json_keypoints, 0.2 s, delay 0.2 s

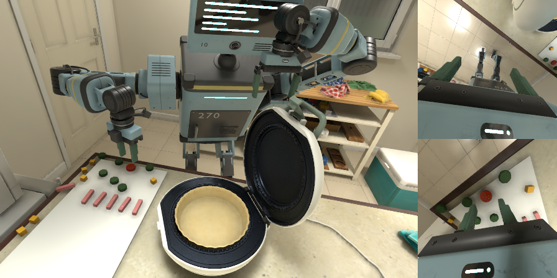R 329 -361 72, 1 1 -100, 65 76 2, 48. L 352 100 311, 0 0 -100, 0 -100 0, 110. Base. Camera 990 -218 571, -82 16 -55, 15 99 7
{"right": {"points": [327.0, -362.6, 191.5, 306.8, -386.9, 70.9, 350.6, -335.1, 72.2]}, "left": {"points": [351.5, 100.1, 430.8, 351.5, 35.1, 310.9, 351.6, 165.1, 310.8]}, "base": [0.0, 0.0, 0.000]}

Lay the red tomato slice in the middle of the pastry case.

{"right": {"points": [326.5, -362.4, 172.0, 305.9, -387.5, 51.6, 349.8, -335.7, 52.5]}, "left": {"points": [351.5, 100.3, 430.9, 351.6, 35.3, 310.9, 351.7, 165.3, 310.9]}}
